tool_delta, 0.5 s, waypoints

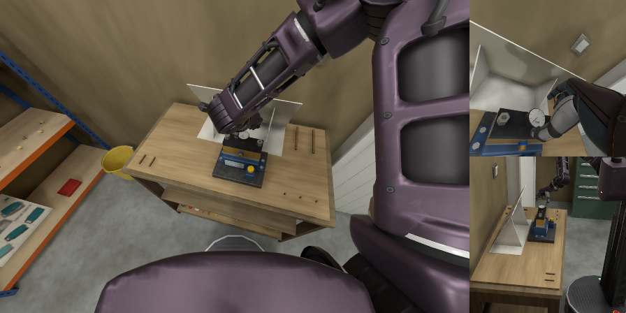R 30 376 352, -4 98 18, 64 -12 76, 40, tips 12 3 104, 13 75 105, 5 36 62, -8 34 55, -18 33 50. Base. Head 0 57. Camera 623, 0 84 54, 100 0 0

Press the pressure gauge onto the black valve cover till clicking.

R503503481496500457499t500500500i500500500m500500500r500500499l500500501 B500500500 E500500
